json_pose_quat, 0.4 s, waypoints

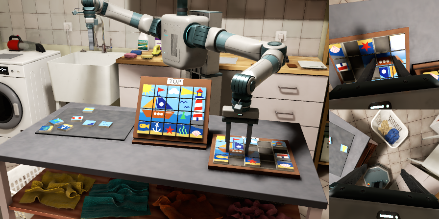R 508 -278 301, 0 0 -100, -36 -93 0, 128. L 325 805 44, 0 -1 -100, 74 -68 0, 60. Base. Camera 1128 1608 610, -48 -81 -35, -86 51 0
{"right": {"position": [0.508, -0.278, 0.301], "rotation": [0.001, 0.983, -0.184, -0.002], "gripper": 0.128}, "left": {"position": [0.325, 0.805, 0.044], "rotation": [0.002, 0.915, 0.403, -0.002], "gripper": 0.060}, "base": [0.000, 0.000, 0.000]}

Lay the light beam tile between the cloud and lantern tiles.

{"right": {"position": [0.509, -0.278, 0.301]}, "left": {"position": [0.442, 0.724, 0.074], "rotation": [0.002, 0.954, 0.299, -0.003]}}
